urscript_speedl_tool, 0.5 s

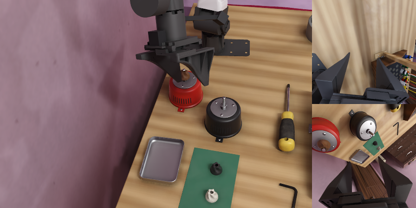R 14 573 581, 2 85 -53, 70 -39 -60, 75. L 699 587 557, 4 91 -40, -61 -30 -73, 75. Camera 709, -8 74 67, 99 11 0

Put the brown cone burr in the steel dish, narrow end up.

speedl(in_tool([0.062, -0.087, -0.076, 0.46, -0.02, -0.23]), a=5) # right
rq_move(51) # right
speedl(in_tool([0.000, 0.000, 0.000, 0.00, 0.00, 0.00]), a=5) # left
rq_move(0) # left
